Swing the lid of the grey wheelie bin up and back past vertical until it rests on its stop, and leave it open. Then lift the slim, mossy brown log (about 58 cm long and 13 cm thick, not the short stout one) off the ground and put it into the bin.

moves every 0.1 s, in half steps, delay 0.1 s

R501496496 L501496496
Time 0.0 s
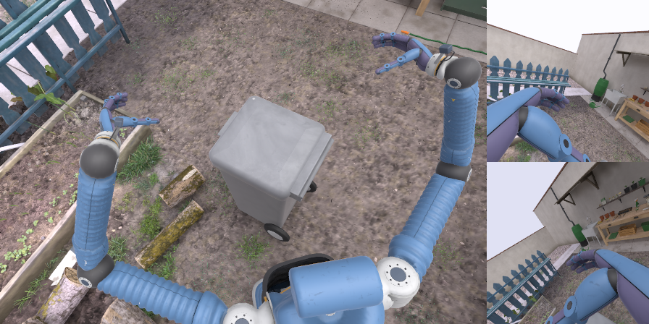C562 R598687437405527513514502599116t515473639i523611642m506611642r489611637e689785381 L415686392552547571578507438116t515527639i523389642m506389642r489389637e365768290

Rt508505502i500504499m500501500
Rt539529504i501518493m500510500r500505499
Rt567567490i502529487m499533495r498520496
Rt561599465i503539475m499541490r495534488 L501498498
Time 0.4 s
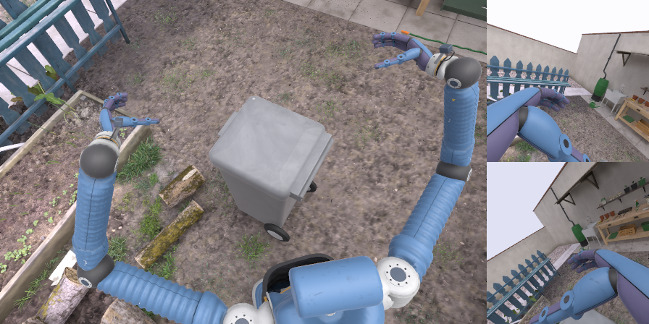C562 R598687437405527513514502599115t542490643i524623638m506618642r489615637e689785381 L415686392552548571578507438116t515527639i523389642m506389642r489389637e365768290

Rt515609446i502524483m498541482r493539480
Rt481579456i501512490m499526483r495525484
Rt475539478i501508492m499512489r497512490
Rt489510495i500502498m500502497r499506494
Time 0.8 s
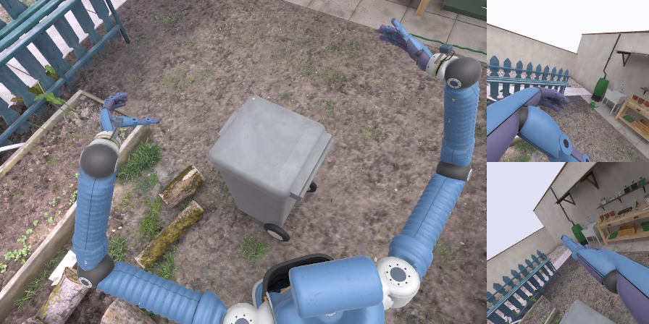C562 R598687437405527513514502599034t575612587i526654618m504667623r482657618e689785381 L415686392552548571578507438116t515527639i523389642m506389642r489389637e365768290

Rt495502500i499479512m500485510r500498502
Rt500498503i497445516m500454518r502472516
Rt503495504i497437503m500430510r504441517
Rt505495503i497451491m500441497r504437504
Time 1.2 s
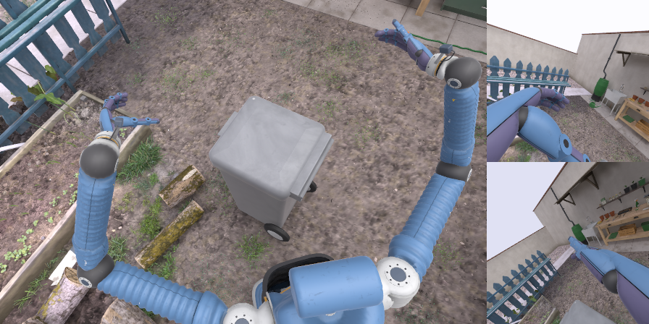C562 R598687437405527513514502599000t568615587i524615631m504634638r483640628e689785381 L415686392552548571578507438116t515527639i523389642m506389642r489389637e365768290

Rt503496502m501465489r503454492
Rr501478493
Rt501499501m500495497r501490496
Rr500495497
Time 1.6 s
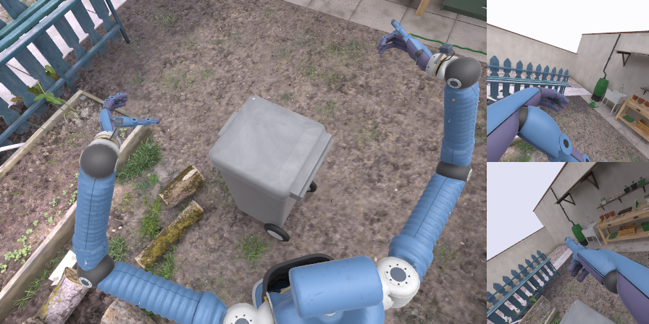C562 R598687437405527513514502599000t572611590i522581621m505584629r487581624e689785381 L415686392552548571578507438116t515527639i523389642m506389642r489389637e365768290

R498498499
R494502505r500499499
R487506517501498498500
R479514529499496498500
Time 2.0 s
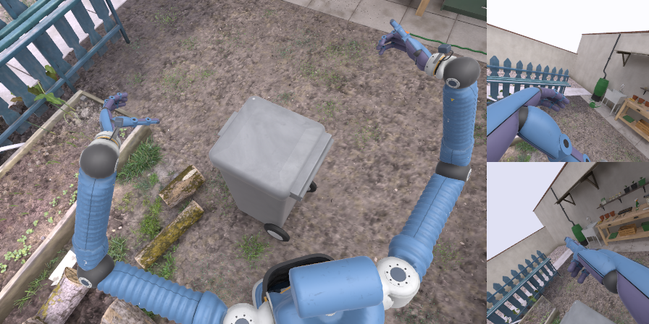C562 R597688438405527513514502599000t573610590i522580621m505584628r487578622e688785381 L415686392552548571578507438116t515527639i523389642m506389642r489389637e365768290

R469522543497496495500
R459530557497496495500
R446538566498494493500
R435548575498492491500
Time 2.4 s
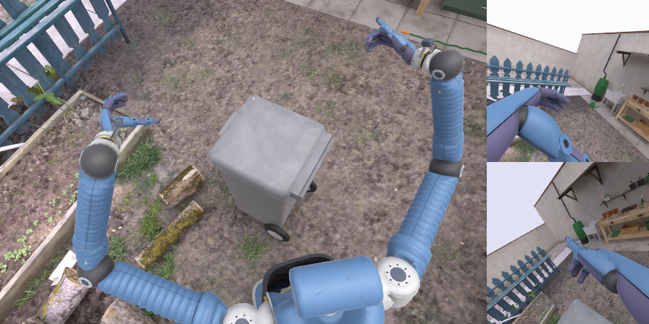C562 R590694448405531509511504599000t573610590i522580621m505584628r487578622e684786385 L415686392552548571578507438116t515527639i523389642m506389642r489389637e365768290

R424560582497492489500e437518538
R413572587498492487500e428518542
R399582592498492487500e424518541
R386594592498490485500e418520539
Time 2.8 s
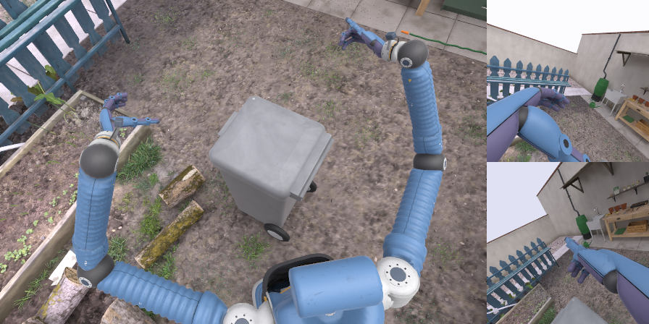C562 R573708466408539502504505600000t573610590i522580621m505584628r487578622e671789392 L415686392552548571578507438116t515527639i523389642m506389642r489389637e365768290

R377606589499488481500e410520539
R366618582500488479500e404522537
R358630576500488477500e398520535
R352640568501486473500e393518532
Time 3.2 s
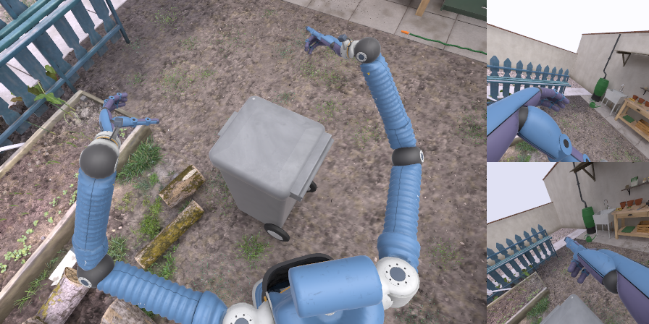C562 R546732484414551493496506600000t573610590i522580621m505584628r487578622e654793400 L415687392552548571578507438116t515527639i523389642m506389642r489389637e365768290

R348648558504484472500e388520526
R347654546506484473500
R349658534506484471500
R352660522507482469500
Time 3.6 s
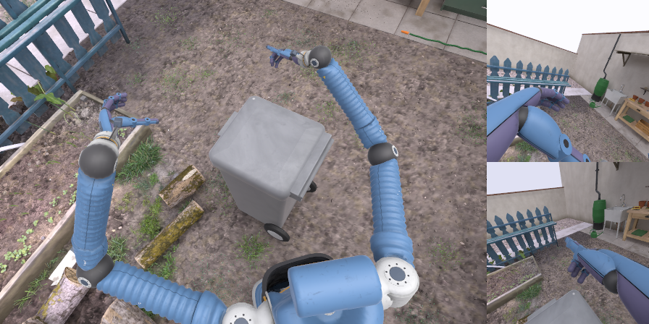C562 R514765496428567484485506599000t573610590i522580621m505584628r487578622e631796406 L414687392552547571578507438116t515527639i523389642m506389642r489389637e365768289

R359660512509480467500
R366656501512480466500
R377650492514480467500
R388642484513480468500
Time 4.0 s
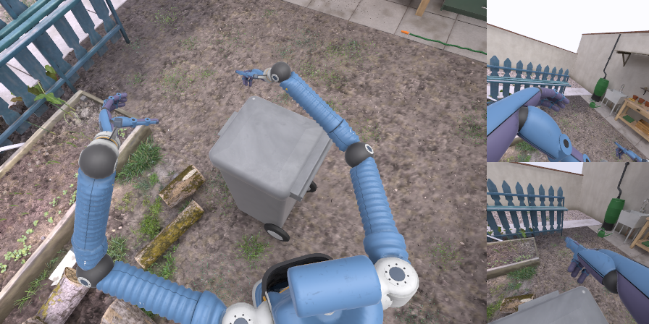C562 R486800498449584480471506596000t573610590i522580621m505584628r487578622e609799408 L415687392552547571578507438116t515527639i523389642m506389642r489389637e365768289

R400632480513480468500
R409620476515480469500
R420610475515480471500
R432598474514480473500
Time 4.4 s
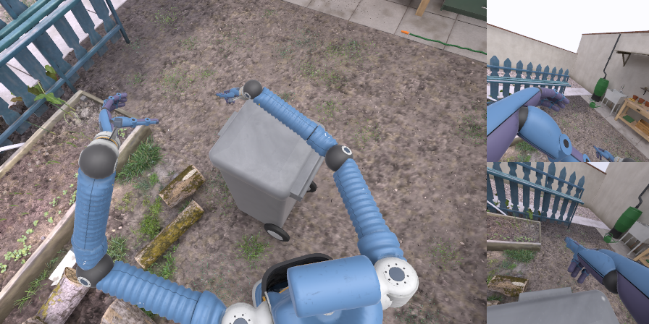C562 R466828494472594482458505591000t573610590i522580621m505584628r487578622e588800406 L415687392552547571578507438116t515527639i523389642m506389642r489389637e365768290

R443584475513480475500
R450572477512482479500
R459560478512484481500
R468550480511488482500
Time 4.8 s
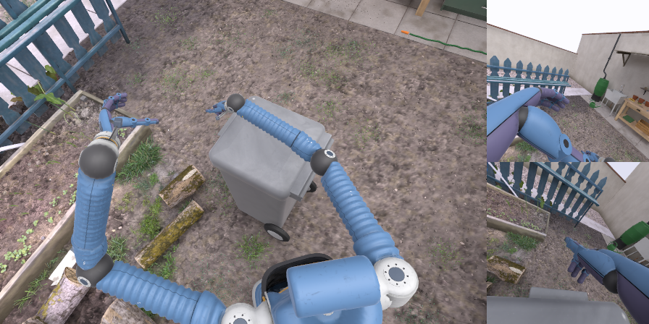C562 R455847490492599488447506584000t573610590i522580621m505584628r487578622e572802402 L415687392552547571578507438116t515527639i523389642m506389642r489389637e365768290

R475538485510490486500
R481528486507490490500
R486520490505492491500
R493510494504496495500
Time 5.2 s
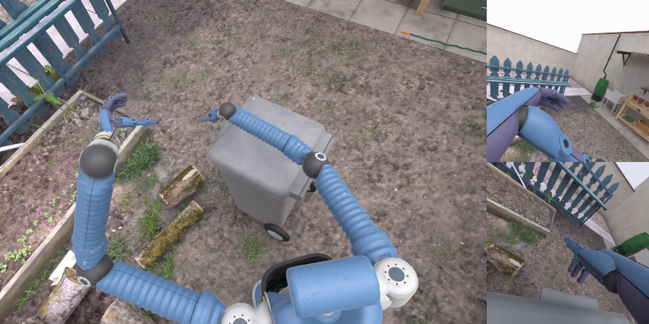C562 R450855487502600493441507580000t573610590i522580621m505584628r487578622e564802399 L415687392552547571578507438116t515527639i523389642m506389642r489389637e365768290

R499502496
hold
hold
hold
hold
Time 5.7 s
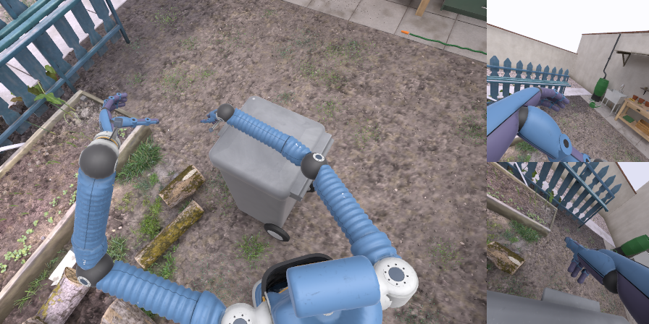C562 R449857487504600494440507580000t573610590i522580621m505584628r487578622e562802398 L415687392552547571578507438116t515527639i523389642m506389642r489389637e365768290

hold
R503494497
R504492495
R506492495
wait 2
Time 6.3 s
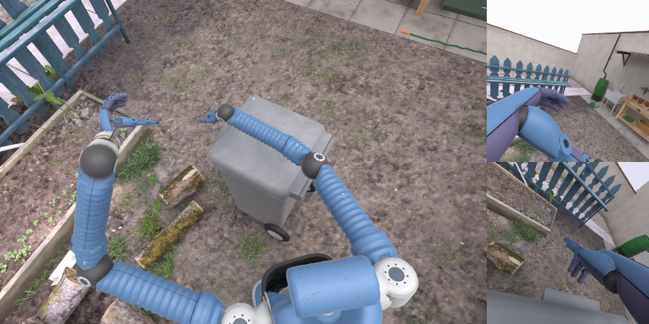C562 R449856487504600494440507580000t573610590i522580621m505584628r487578622e563802399 L415687392552547571578507438116t515527639i523389642m506389642r489389637e365768290

hold
R503506497
R506522495498502499500e483502493
R509544492e479518492
R512558493497502497500
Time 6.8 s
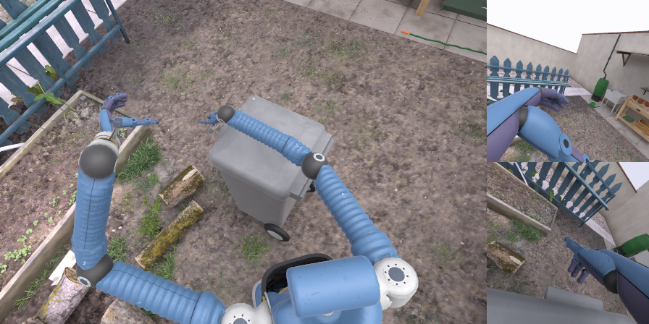C562 R450860486504600494441508580000t573610590i522580621m505584628r487578622e563803399 L415687392552547571578507438116t515527639i523389642m506389642r489389637e365768290

R518558488497502497500
R523544486
R528520483500502500500
R530500482
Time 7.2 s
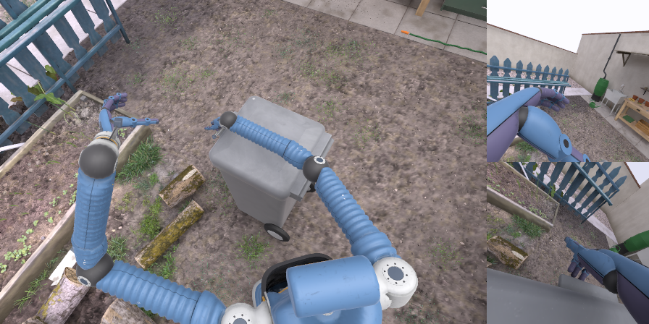C562 R453871484506600492442510581000t573610590i522580621m505584628r487578622e565809398 L415687392552547571578507438116t515527639i523389642m506389642r489389637e365768290

R523478486
R515458492499500502500
R507434496498500506500r500496499
R509418496498500508500
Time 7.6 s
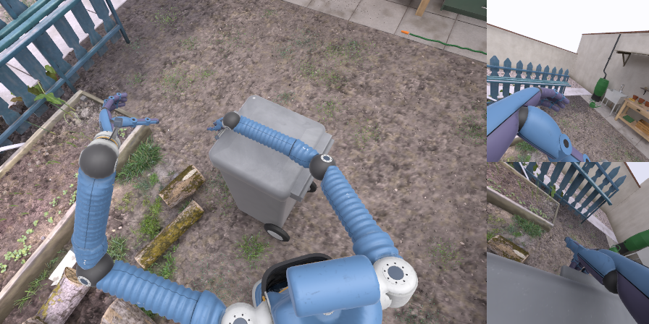C562 R456867482505599491442510581000t573610590i522580621m505584628r488581623e572809400 L414687392552547571578507438116t515527639i523389642m506389642r489389637e365768290

R511406497500500508500r499495498e514476510 L506494495
R514396496500500508500e516474509
R519390493499500510500i500499500r499495498 L505496497
R521382492499500510500
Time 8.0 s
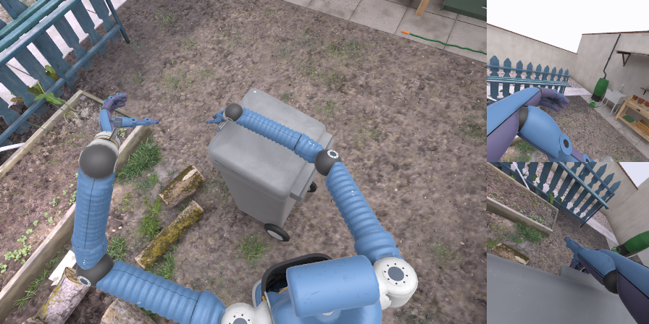C562 R458849481500599489440509580000t573610590i522581621m505584628r487579622e577804403 L415686392552547571578507438116t515527639i523389642m506389642r489389637e365768290

R527380487499500510500i501499500
R531380486499498510500r500497499
R536382483499498512500i500499499
R538382482499498512500e535474510
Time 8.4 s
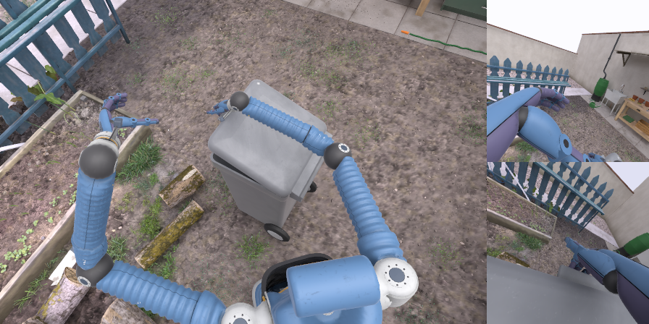C562 R462827478494599488439505579000t573610590i523580621m505584628r487577622e586796406 L415687392552547571578507438116t515527639i523389642m506389642r489389637e365768290

R543384479499498510500
R546386476499496510500
R549388473499496510500r501498499
R554392472499496510500i500499499
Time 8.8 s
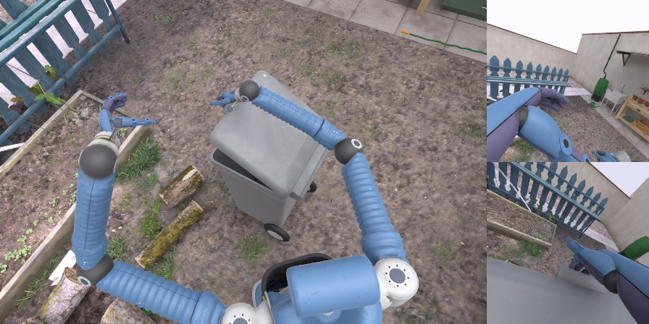C562 R470805474487598487436501577000t573610590i522580620m505584628r487577622e597791408 L415687392552547571578507438116t515527639i523389642m506389642r489389637e365768290

R556396470499496510500
R559398467499496510500e541480503
R564402466500496508500r500499499e546482501
R566404465500496508500i500499500e548482499
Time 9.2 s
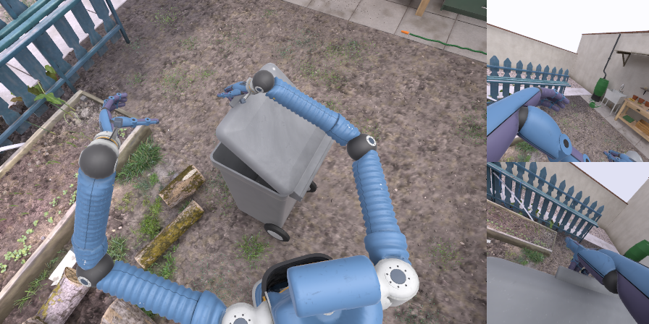C562 R481785468481597486434497575000t573610590i523580620m505584628r488577622e608785409 L415686392552547571578507438116t515527639i523389642m506389642r489389637e365768290

R569408462500494508500e551484498
R574412461500494508500
R577416458500494508500r499499499
R579422456500494508500
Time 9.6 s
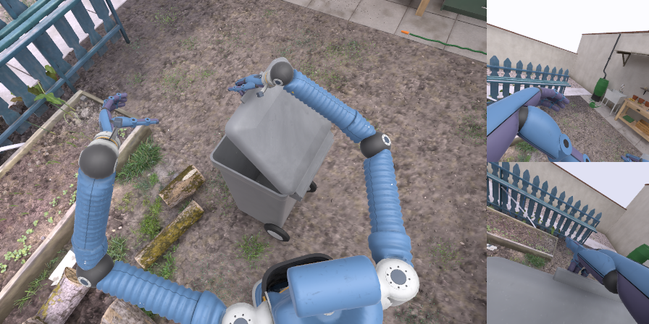C562 R495767460475596486431493573000t573610590i523579620m505584628r488577622e621781409 L415687392552547571578507438116t515527639i523389642m506389642r489389637e365768290

R582426455500494508500
R584430455500494508500r500499500
R588434455500494506500i499500500
R589438453502494507500i500501500
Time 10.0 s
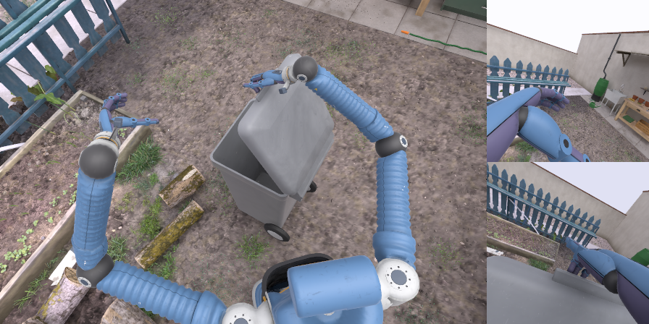C562 R511753451471594485429489569000t573610590i523579620m505584628r487578622e635779407 L415686392552547571578507438116t515527639i523389642m506389642r489389637e365768290

R592442449502494507500
R594446448502494507500
R594452448500494506500r501499498
R597456447500494506500
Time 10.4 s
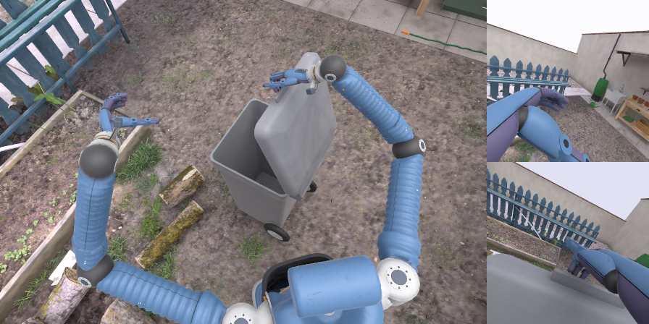C562 R530741441467593485427484566000t573610590i523580620m505584628r487578622e650778403 L415686392552547571578507438116t515527639i523389642m506389642r489389637e365768290

R597462447502492507500
R598466447502492507500
R599472445502494507500
R600474443503494505500r500498500
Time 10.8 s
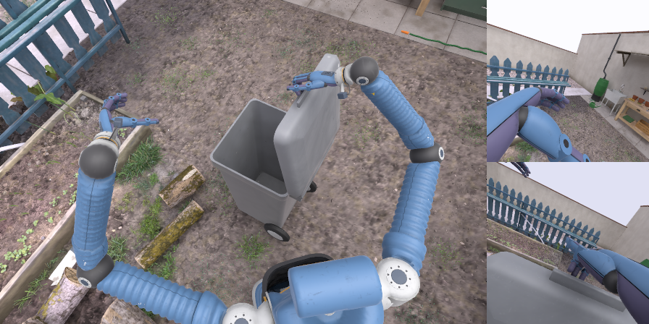C562 R549734430463592485424479562000t573610590i523580620m505584628r488578621e665779396 L415686392552547571578507438116t515527639i523389642m506389642r489389637e365768289

R600480443503494505500
R599486445503494505500
R597492447503494505500r499499500
R594496448503494505500
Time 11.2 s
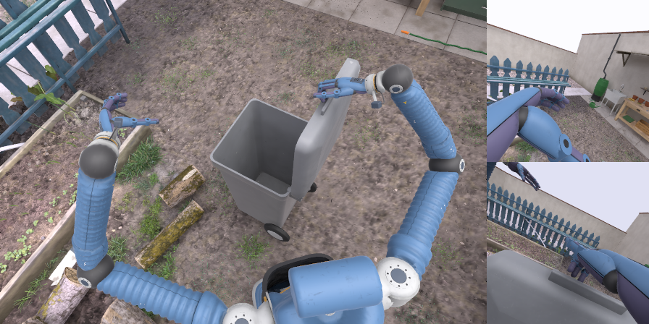C562 R569731419460590486423474558000t573610590i523580620m505584628r488577621e682782386 L415686392552547571578507438116t515527639i523389642m506389642r489389637e365768289

R589498451503494505500
R584502453503494503500r500501500
R577506456501494502500
R572508458501494502500
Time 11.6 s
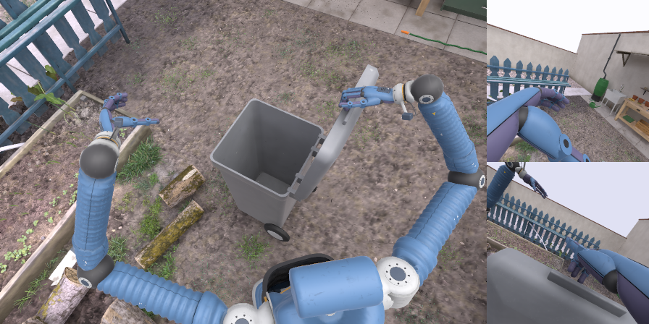C562 R587732409457589487421470554000t573610590i523580620m505584628r487577621e698785373 L415686392552547571578507438116t515527639i523389642m506389642r489389637e365768289

R565508462501496502500
R560508465503496503500
R556510466
R551508469501496502500
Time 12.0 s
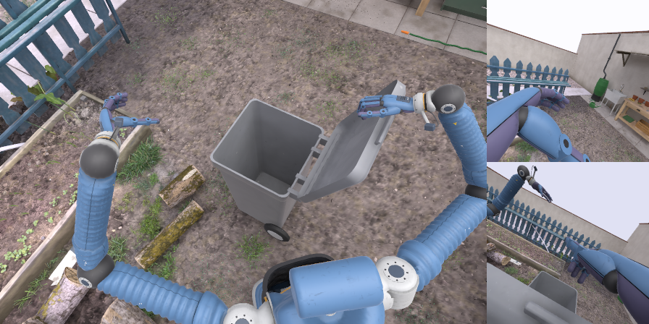C562 R601734401455589488421467551000t573610590i523580620m505584628r487577621e711787358 L415686392552547571578507438116t515527639i523389642m506389642r489389637e365768290

R541494474
R528474481502498501500
R514448487
R508432488503500503500
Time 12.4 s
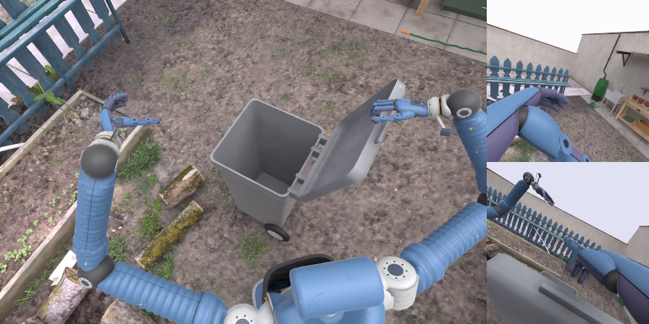C562 R609732397454588488420465550000t573610590i523580620m505584628r487577621e718786348 L415686392552548571578507438116t515527639i523389642m506389642r489389637e365768290

R523440471509504507500
R544458448512506510500
R550476442512506510500e553494411
R540488453510506507500e532512440
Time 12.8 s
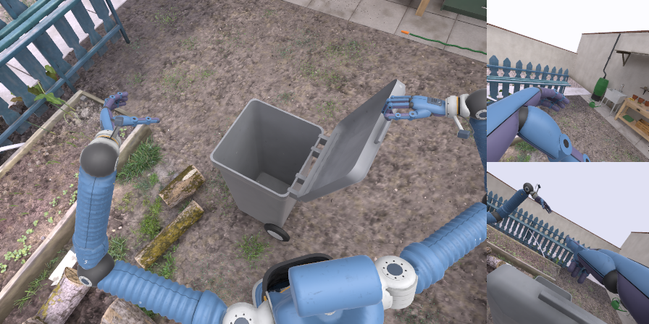C562 R615721391450586495424458550000t573610590i523580620m505584628r487577621e720783345 L415687393552548571578507438116t515527639i523389642m506389642r489389637e365768290

R530496467509504505500e504534485
R529498471507504504500e488556511 L498502506
R529498471507506506500
R543498452509508507500
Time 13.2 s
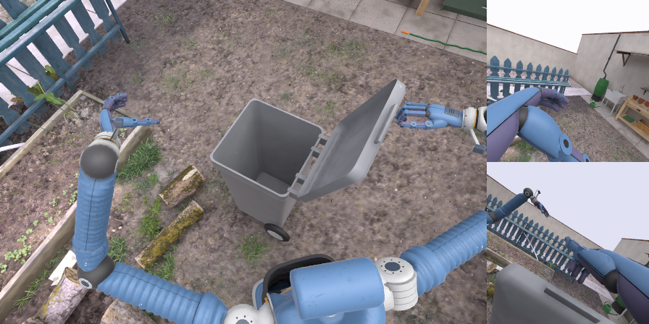C562 R621720384446584503428452549000t573610590i523580620m505584628r487577621e723789339 L415686392552548571578507438116t515527639i523389642m506389642r489389637e365768289

R563500426514514508500
R575506411518518509500
R576512409518520509500 L500494494
R562512422515518506500
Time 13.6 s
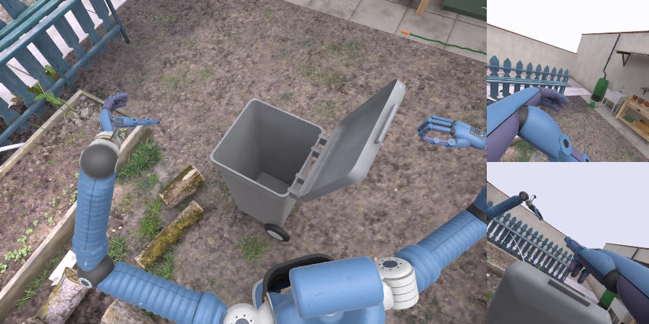C562 R635722371441579518437441551000t573610590i523580620m505584628r487577621e716808343 L415686392552547571578507438116t515527639i523389642m506389642r489389637e365768289

R543510444510514503500
R523504465506508502500
hold
R500496494 L499498496
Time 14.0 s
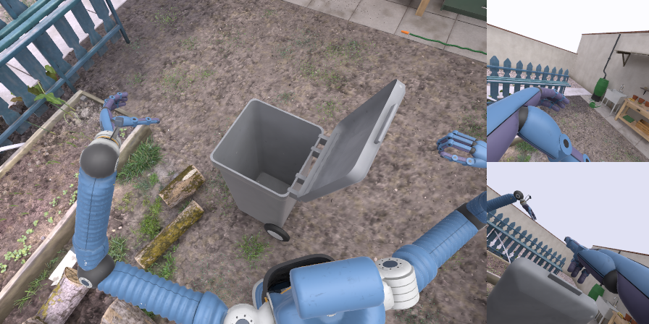C562 R643724361440575529444435552000t573610590i523580620m505584628r487577621e711818346 L415686392552548571578507438116t515527639i523389642m506389642r489389637e365768290

hold
hold
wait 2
R497498497
R495498496
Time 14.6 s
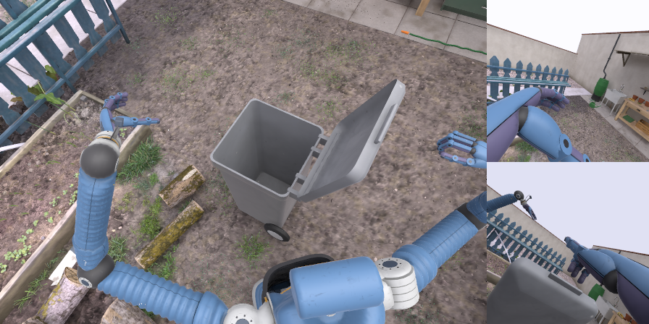C562 R643724361440575528444436552000t573610590i523580620m505584628r487577621e711818346 L415686392552548571578507438116t515527639i523389642m506389642r489389637e365768290

hold
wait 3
L502500499500502500500
L506502500500506500500
L512506501501508498500
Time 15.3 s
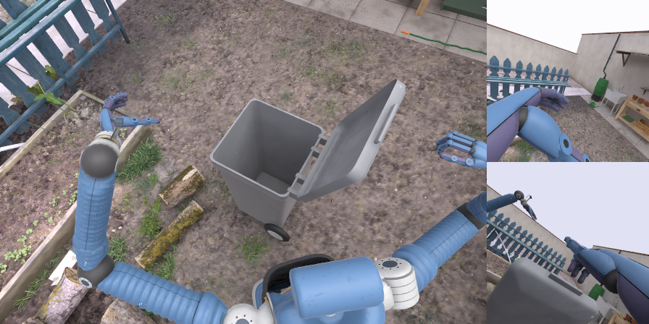C562 R642724361440575528444436552000t573610590i523580620m505584628r487577621e711818346 L415686392552548571578507438116t515527639i523389642m506389642r489389637e365768290

L516510502501512498500e499510498
L522514504501516498500e499512498
R499496496 L526516503501518496500e499516498
L532518503501522496500e499518498
